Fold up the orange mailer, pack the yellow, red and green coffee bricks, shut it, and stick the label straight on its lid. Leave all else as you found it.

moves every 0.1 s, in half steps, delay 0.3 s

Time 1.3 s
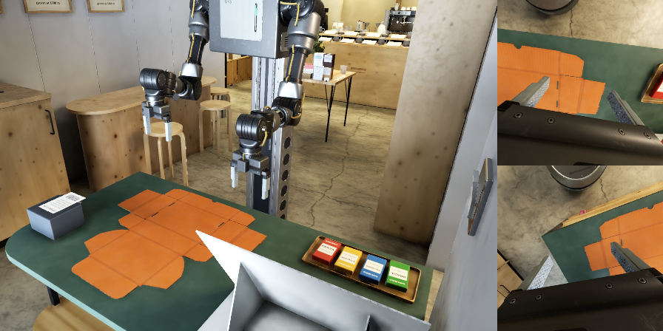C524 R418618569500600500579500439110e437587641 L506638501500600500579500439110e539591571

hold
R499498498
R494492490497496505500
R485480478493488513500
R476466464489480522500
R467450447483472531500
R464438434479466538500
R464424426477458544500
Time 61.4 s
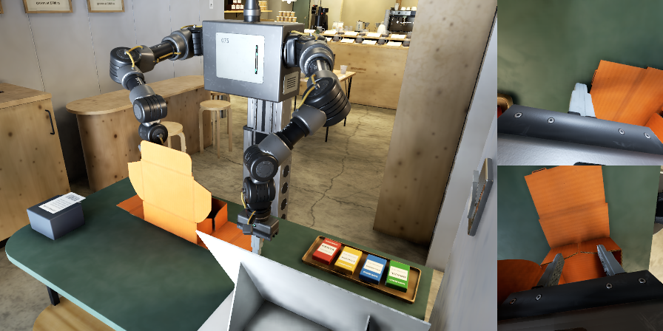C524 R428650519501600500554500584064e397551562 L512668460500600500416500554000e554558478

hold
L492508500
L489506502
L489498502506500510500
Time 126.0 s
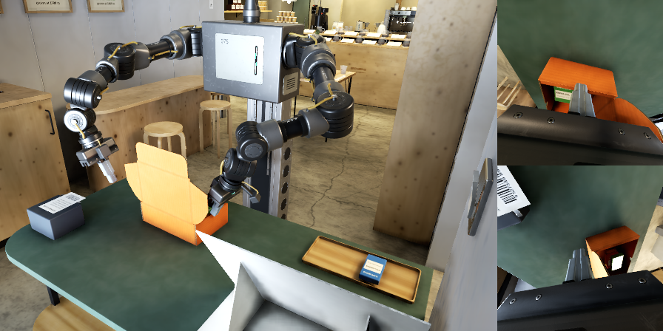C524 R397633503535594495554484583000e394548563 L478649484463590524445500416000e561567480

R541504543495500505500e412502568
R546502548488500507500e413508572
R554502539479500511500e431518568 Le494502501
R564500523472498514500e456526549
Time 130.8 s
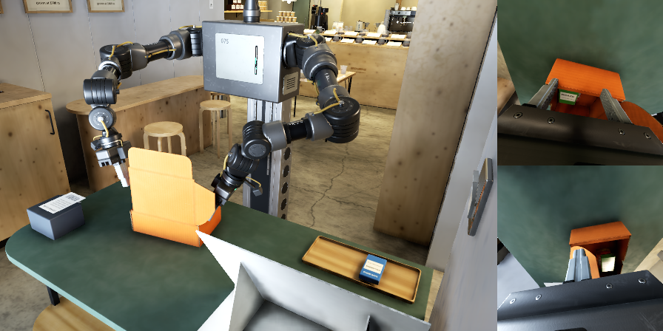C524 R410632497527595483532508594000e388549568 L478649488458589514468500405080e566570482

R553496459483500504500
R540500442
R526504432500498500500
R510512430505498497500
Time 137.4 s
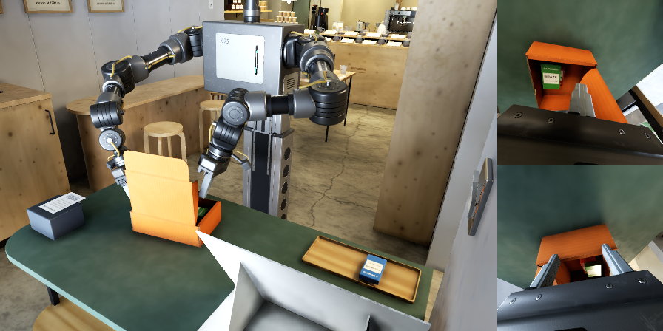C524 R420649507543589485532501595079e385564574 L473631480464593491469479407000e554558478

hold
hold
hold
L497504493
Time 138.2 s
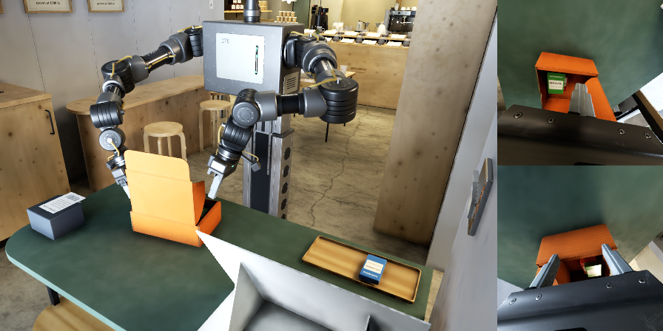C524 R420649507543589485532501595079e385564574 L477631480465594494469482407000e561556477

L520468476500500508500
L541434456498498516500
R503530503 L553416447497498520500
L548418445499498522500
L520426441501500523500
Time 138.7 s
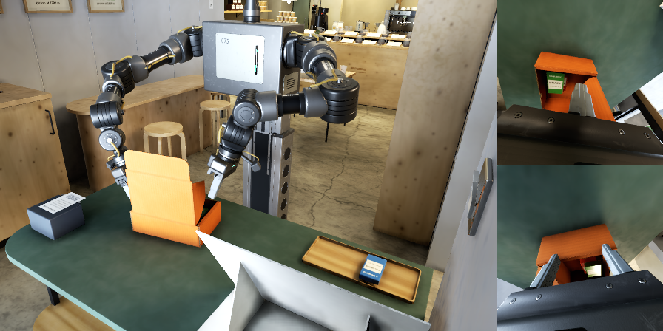C524 R420649507543589485532501595079e385564574 L479629478463593494470481407000e564555477

L490436438501504521500
L454446434503508521500
L429456434505512522500
L415466443506512520500
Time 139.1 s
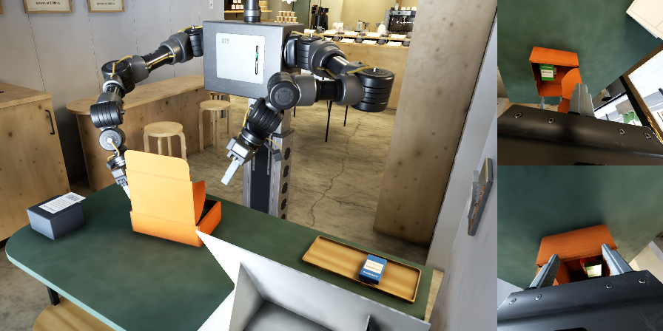C524 R420649507543589485532501595079e385564574 L488612468449586492474476406000e583549480

L408472456505510515500e429492486
L401482485502506511500
L393492510
L391500526
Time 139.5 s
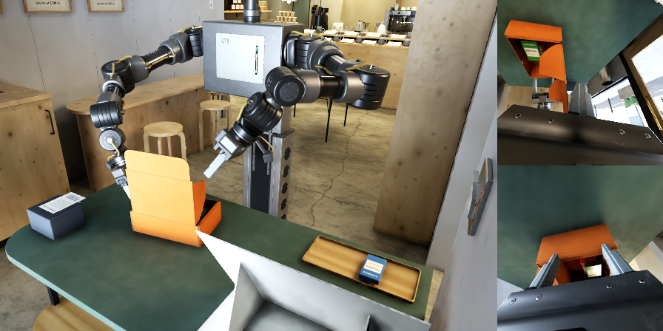C524 R420649507543589485532501595079e385564574 L475601455436577499471475408000e576548478

L392502530
L394504533
L395504535
L408504542502500500500e422496510
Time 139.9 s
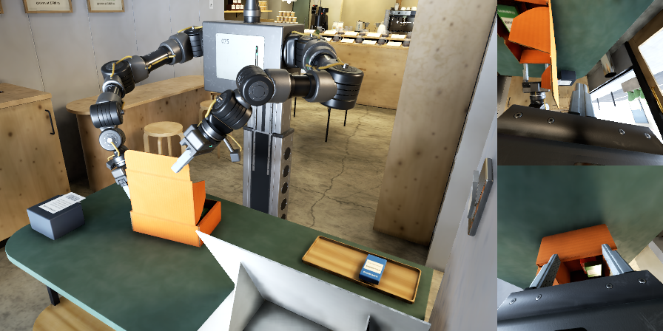C524 R420649507543589485532501595079e385564574 L454598457433574501469474408000e558547476

L430502552
L470502565504500499500
L504504581507500497500
L523506587509500498500
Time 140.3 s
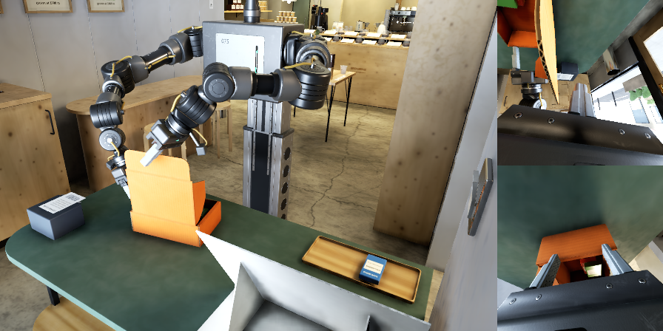C524 R420649507543589485532501595079e385564574 L433598466433574502469474408000e539547478

L528510593509500496500
L530522593514500495500
L528534591517500496500e514524501
L527548586520502494500
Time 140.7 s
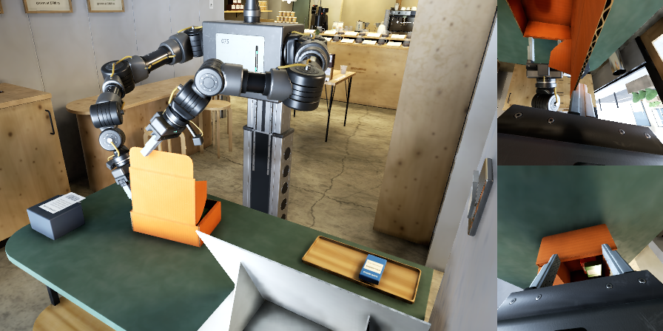C524 R420649507543589485532501595079e385564574 L432598483434575504469478407000e539549478

L526558582518502494500
L524570575516502493500
L521576569514500495500
L517582557509500496500
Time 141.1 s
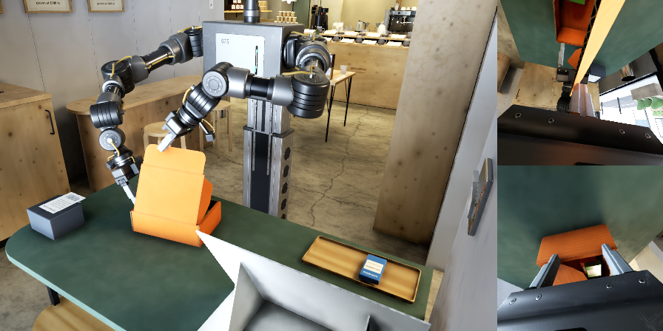C524 R420649507543589485532501595079e385564574 L438604502436576512469489406000e542555478

L515588551507500497500
L513594542
L511598533e514564526
L507600522
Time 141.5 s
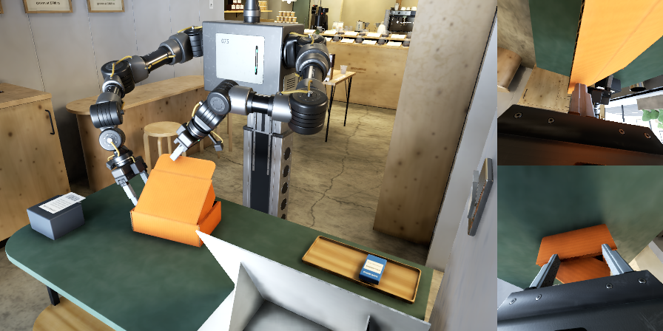C524 R420649507543589485532501595079e385564574 L443619518438577519469498405000e543567481

L505596514
L503566505
hold
hold
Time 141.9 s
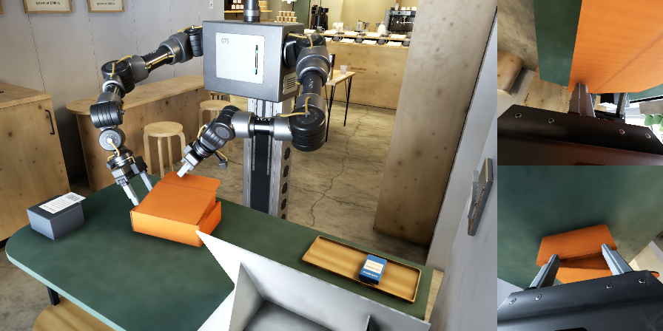C524 R420649507543589485532501595079e385564574 L446638526439577520469500405000e545581487

hold
hold
L497522493
L496540491
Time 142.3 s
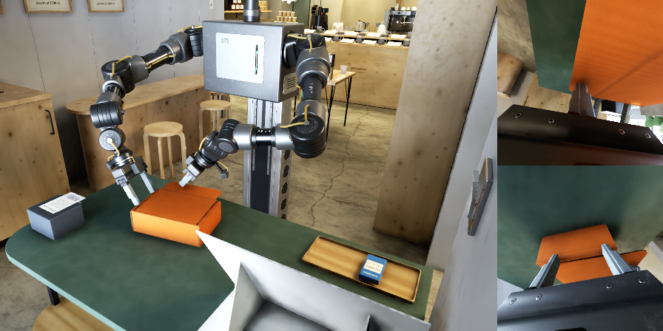C524 R420649507543589485532501595079e385564574 L446646527439577520469500405000e546586489

L495544485
L493540476
L491524469
L489502467
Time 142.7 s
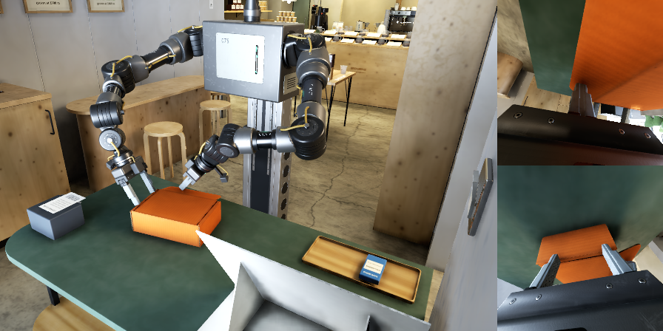C524 R420649507543589485532501595079e385564574 L446650527438576520469499405000e547588491

L488480464
L487464466
L488458471
L488458471e494466480
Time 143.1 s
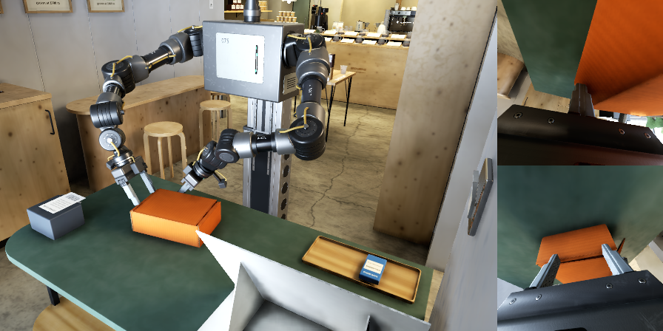C524 R420649507543589485532501595079e386564574 L445652523439577521468500405000e546589491

L488458471
L489462469
L486470464
L485482459
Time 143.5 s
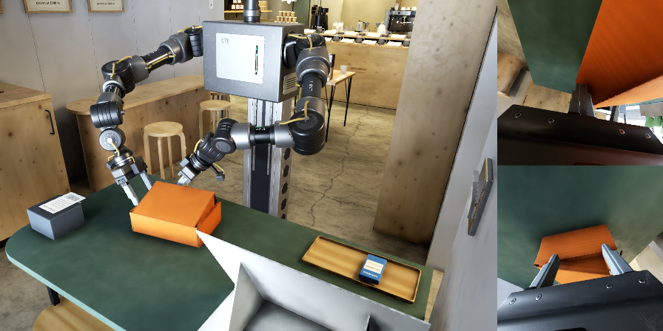C524 R420649507543589485532501595079e385564574 L444644519439577521468500405000e545583488

L489492469
hold
hold
hold
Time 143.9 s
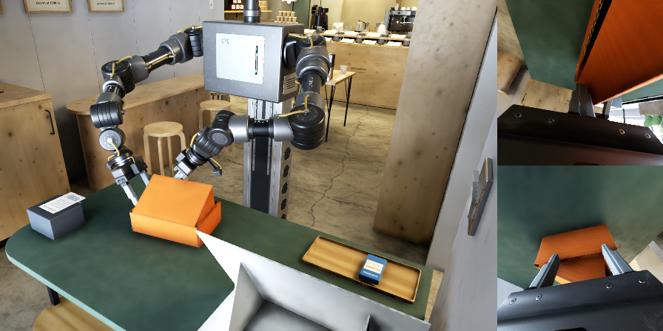C524 R420649507543589485532501595079e385564574 L442638514439577521468500405000e544578485

L497516493500500500500
L500528498
L501534502
L502534500
L500534500500500500500
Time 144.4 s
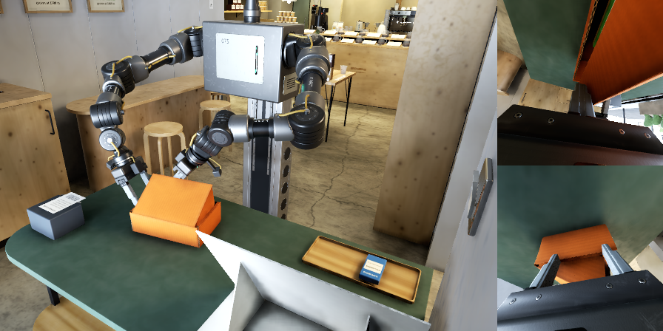C524 R420649507543589485532501595079e385564574 L442638513439577521468500405000e544578485

L502528500
L506514512
L512498519499500498500
L518474512497500493500
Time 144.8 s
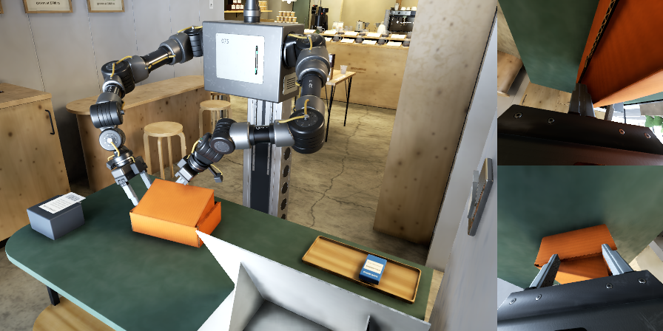C524 R420649507543589484532501595079e385564574 L443644516439577521467500405000e544582487

L523452499496500489500
L518440486496500489500e490440473
L509436479498500491500
L497432477
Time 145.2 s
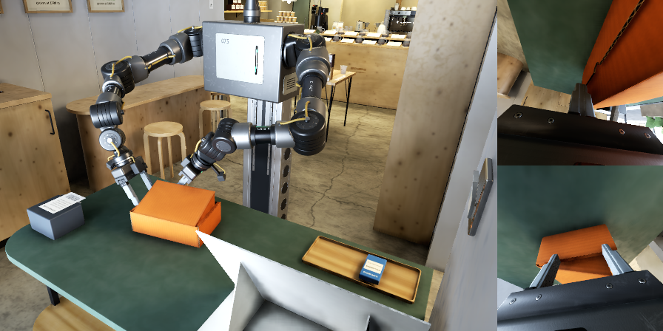C524 R420649507543589485532501595079e385564574 L445644519441578520468500405000e545582487

L492438473
L486464462
L483492449
L481506442
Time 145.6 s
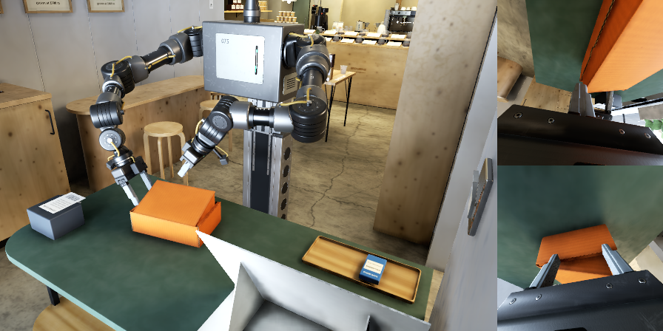C524 R420649507543589485532501595079e385564574 L448630516445582518468499405000e544570482

L480514444
L487538466
L494562490
L501570506
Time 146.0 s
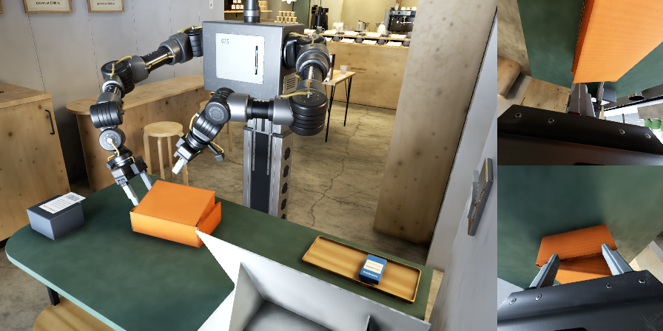C524 R420649507543589485532501595079e385564574 L445625507445582518468500405000e542566481

L505566514e503534513
L506558512
L502548509
L501538504
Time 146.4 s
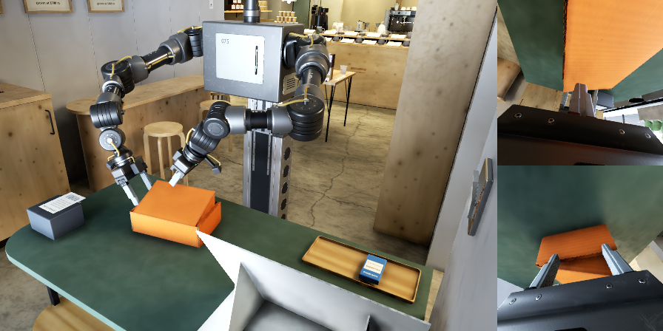C524 R420649507543589485532501595079e385564574 L444635504445582519467500405000e542571483

L500530500
L499524498
L499522498
hold
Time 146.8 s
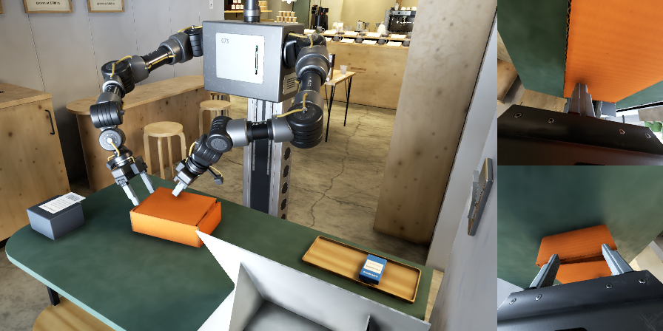C524 R420649507543589485532501595079e385564574 L445645507445582518468500405000e543577485

L499508496
hold
hold
R499498504505500503460 L499476496
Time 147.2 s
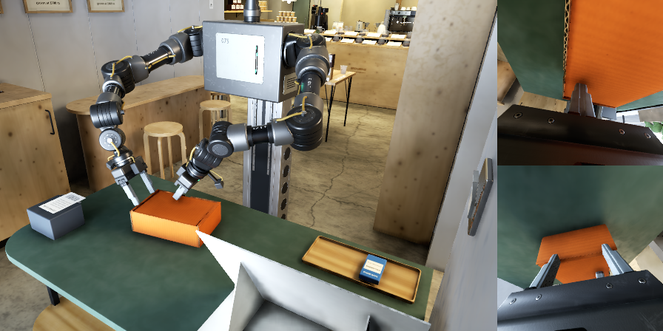C524 R420649507543589485532501595079e385564574 L445648507445582518468499405000e543579486

R495468505505500503460 L499444494500500498500
R488438507497498503460e465454517 L497422487500502498500
R476424513487496503460e448452537 L500420484499504498500
R462426524477490503468 L499420469497510497500
R449430527467484502500 L497424450497514495500
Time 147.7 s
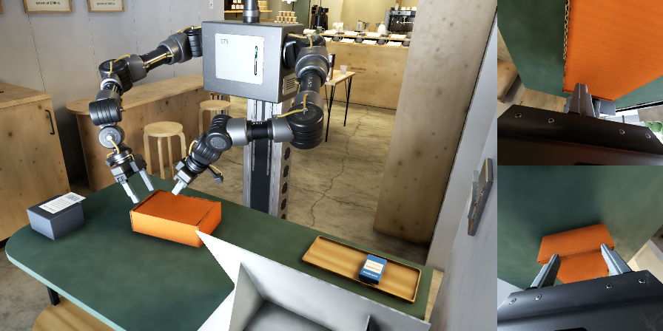C524 R419645507542590486532500595070e384562575 L445641506446582519468500405000e543576485

R439436531460480503500 L497428436499516494500
R437436533458478505500 L495426431499516494500
R438434535455478506500 L497424432497516495500e474422490
R440432537454478506500 L501426434495516495500e469420493
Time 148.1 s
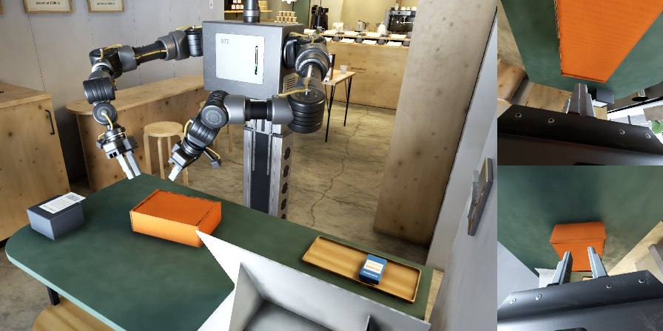C524 R410630512541587472524519595031e371554587 L444624498449583521461499408000e541564481

R440432537454478504500 L499426432495518495500
R438432537456478504500 L497426432497518493500
R438432535456478504500 L497428432497516493500e445412514
R443438534458480505500 L498434436497514495500e441414523
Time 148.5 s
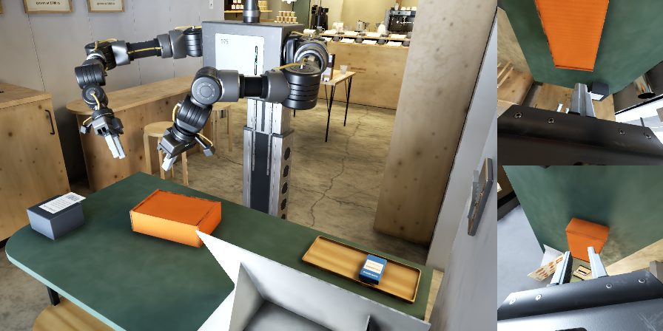C524 R399617519543578454509546588031e358550610 L444611485454585525451499413000e536548478

R466460523473486502500 L499456459497510497500e457446519
R488486509 L500482484e479478510
hold
hold
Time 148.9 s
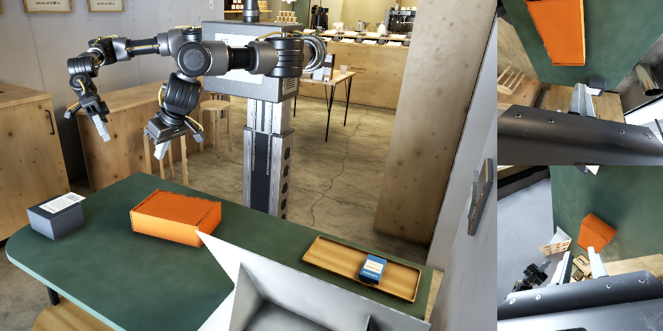C524 R385602527549561438493574567031e354548631 L443594470461588529440500420000e525530481

hold
R500500502
R499500504 L501498504
R503498505 L501498506
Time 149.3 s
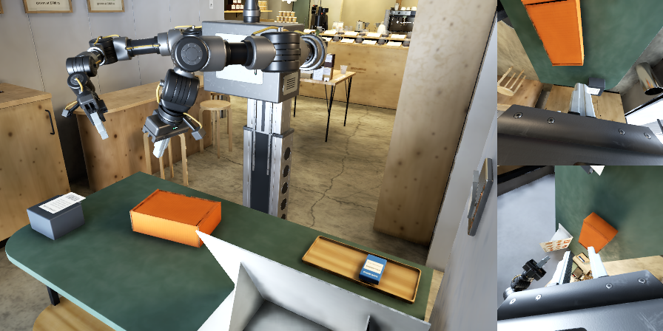C524 R385601527550560438492575566031e353548634 L444593469462588529439500420000e522527483

R505498503 L503498505
L501500502
hold
R500500502
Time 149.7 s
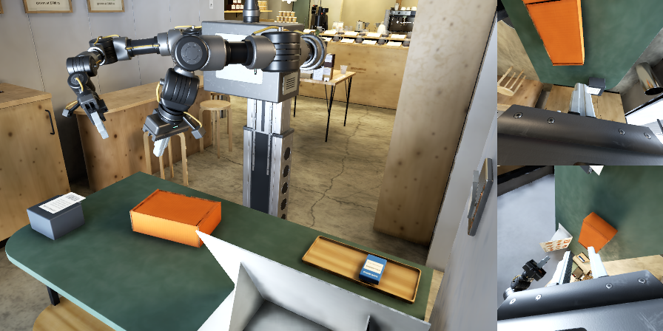C524 R385601528550560438493575566031e353548634 L443593470462588528439500421000e523527482

hold
B500500501
B500500506
B500500513
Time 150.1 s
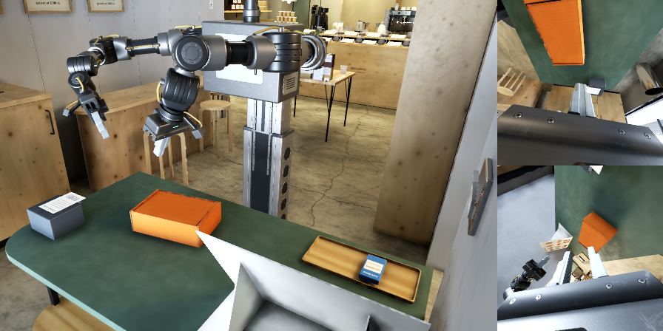C524 R385601528550560438493575566031e353548634 L444593470462588528439500420000e523528482

B500500520
B500500526
R503500497 L504500499 B500500532
B500500539
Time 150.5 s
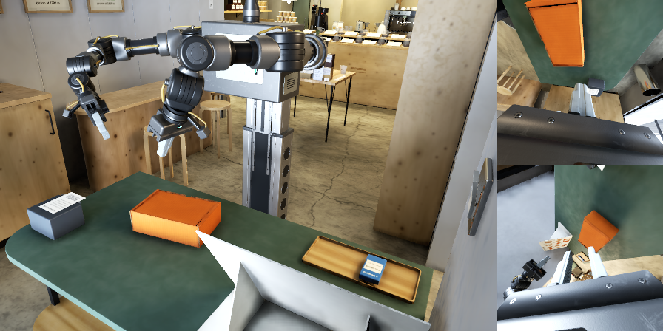C524 R387601525551560439491575566031e353548632 L447593468461588527441500419000e526528483

B500500545
B500500550
B500500554
L502500500 B500500560
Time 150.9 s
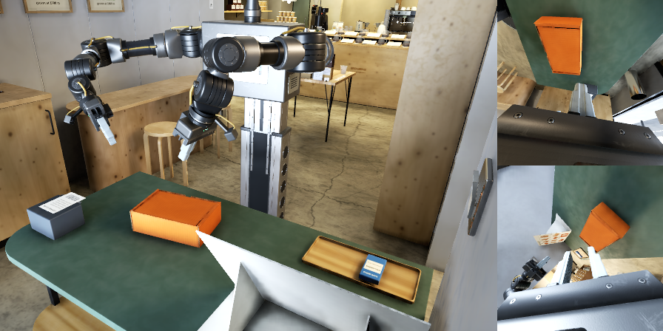C524 R398601512558560445484575565031e353548616 L464593462459588523450500413000e539528484

B500500564
R502498499 B500500569
B500500572
B500500575
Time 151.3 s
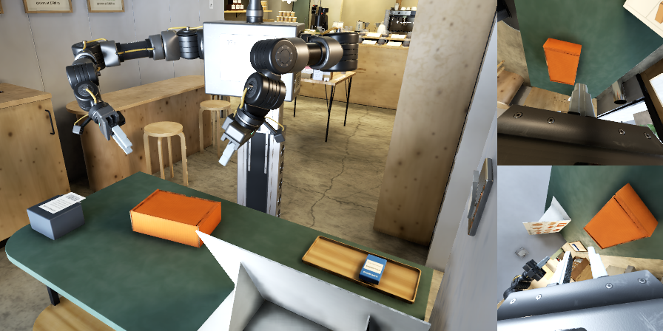C524 R418601494566560455473575561031e356548590 L492593456455588516466500406000e561528491

L502498500 B500500578
B500500581
B500500581
R501500502 L501500502500498500500 B500500584
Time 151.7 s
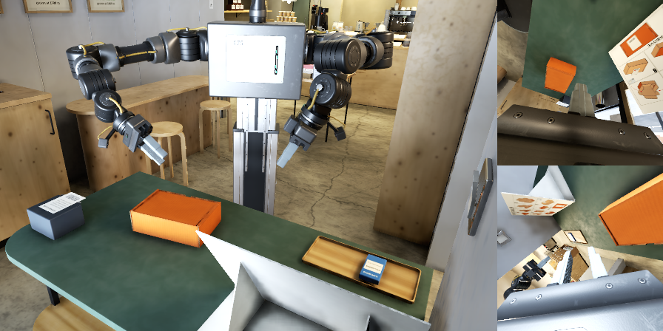C524 R449601476575560471460575553031e366548557 L529593456453588505488500401000e588528505

B500500584
B500500584
B500500582
B500500583
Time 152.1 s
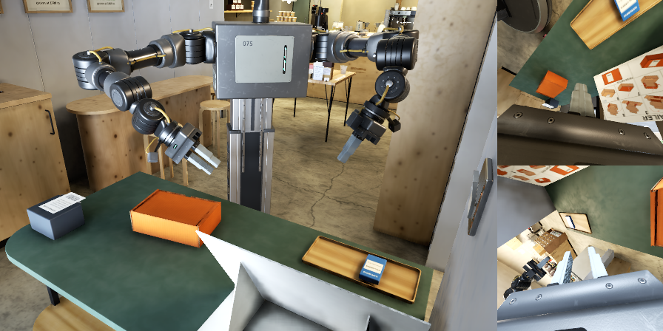C524 R487601465579560491448575542031e387548522 L570593466453588493514500401000e615528527

B500500582
B500500579
B500500576
B500500573
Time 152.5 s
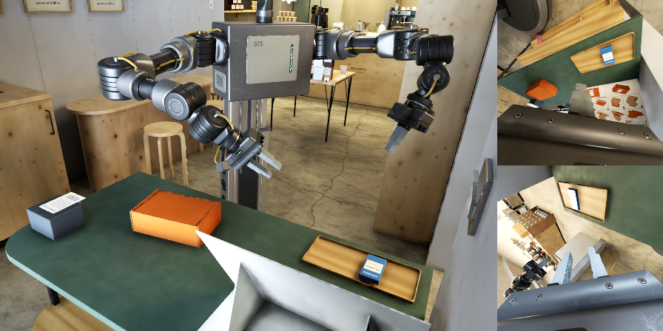C524 R527601464579560511439575527031e416548494 L607593486456588481538500408000e635528557

B500500570
B500500565
B500500562
R498500500 B500500557
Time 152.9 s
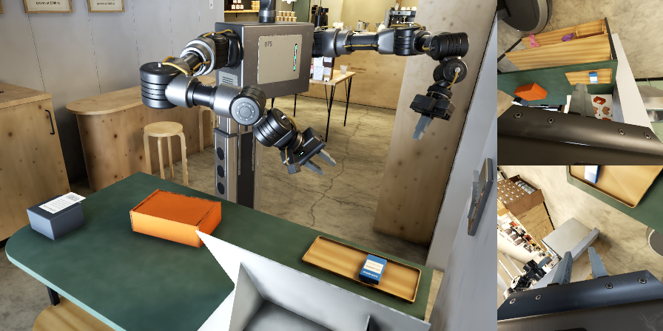C524 R563601472574560529435575513031e448548475 L636593511462588472559500419000e647528588

L498500500 B500500551
L499500498 B500500545
B500500540
L499498498500502500500 B500500534
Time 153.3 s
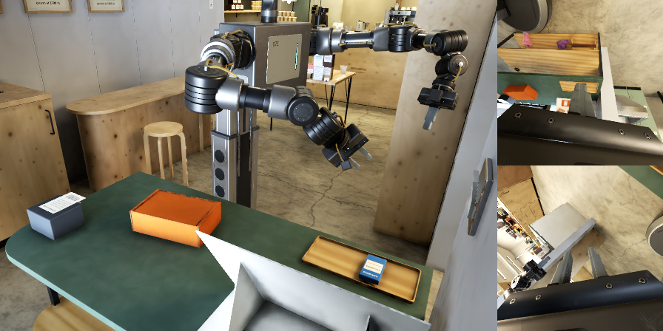C524 R589601484568560542433575500031e477548465 L654593536468588465573500431000e651528614

R498498500 B500500529
R498498500 B500500522
B500500515
R497500497 L497500497 B500500508
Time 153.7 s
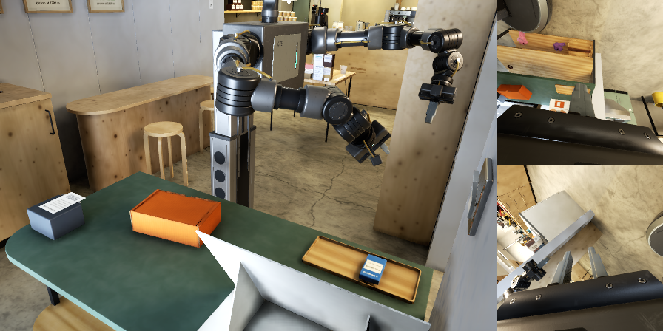C524 R605601494562560550434575493031e496548462 L662593553471588462580500440000e650528631

B498500503
B489500500
B476501500
L495494505 B463501500
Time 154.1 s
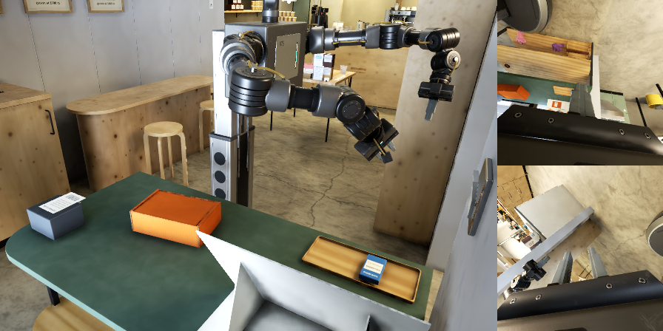C524 R609601498560560552434575490031e504548462 L665593559473588461582500443000e649528638

B453500502
B445500503
B440500500
B440500499
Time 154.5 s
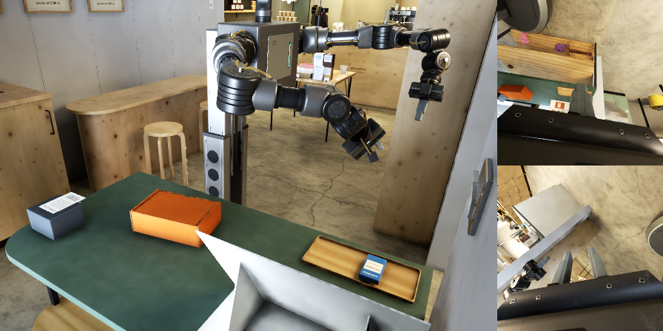C524 R599602503560560552434574490031e495548467 L655594563472588461582500442000e641528642

B444500500
B450500500
B460500500
B472500501
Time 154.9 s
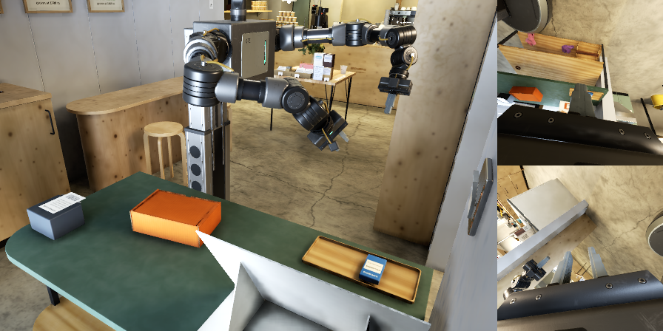C524 R576601517560560552434575490031e474548479 L632593578473588461582499443000e619528655

B485500501
B496500495
B500500484
B501500476
